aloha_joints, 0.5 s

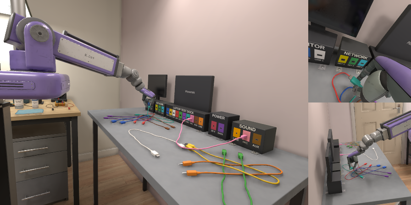R joints -28 76 23 -26 -45 61, 603 250 69, 5 18 -98, 96 -28 0, 0, tips 15 37 122, 16 64 122, 7 33 70, -8 28 65, -17 31 57. Torso joints 682. Base. Camera 262 -756 248, 35 93 -14, 94 -34 5
[-0.490, 1.333, 0.023, -0.457, -0.787, 1.068, 0.00, 0.015, 0.037, 0.122, 0.016, 0.064, 0.122, 0.007, 0.033, 0.070, -0.008, 0.028, 0.065, -0.017, 0.031, 0.057, 0.682, 0.000, 0.000, 0.000]

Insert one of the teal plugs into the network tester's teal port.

[-0.541, 1.338, 0.035, -0.641, -1.018, 1.527, 0.00, 0.016, 0.044, 0.119, 0.017, 0.057, 0.121, 0.007, 0.033, 0.070, -0.008, 0.028, 0.063, -0.016, 0.031, 0.057, 0.682, 0.000, 0.000, 0.000]
